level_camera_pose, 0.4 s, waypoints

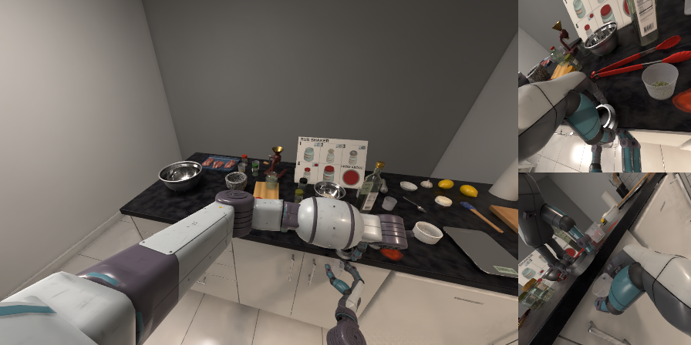R 323 708 417, -19 21 96, 98 0 20, 46, tips 21 24 153, 30 90 155, 6 91 155. L 358 622 449, 0 100 -2, 24 -2 -97, 61, tips 20 -15 153, 30 -96 155, 5 -98 155. Base. Camera 1555, 0 51 86, 100 0 0
R581677354481521596598500520046t500500500i500500500m500500500 L589655362500600498524498403061t500500500i500500500m500500500 B500500500

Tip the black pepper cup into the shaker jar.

R583677354481521596598500520043t500502500i500499500m500499500 L592656360500600498524498403046t502464493i500522496m501514497
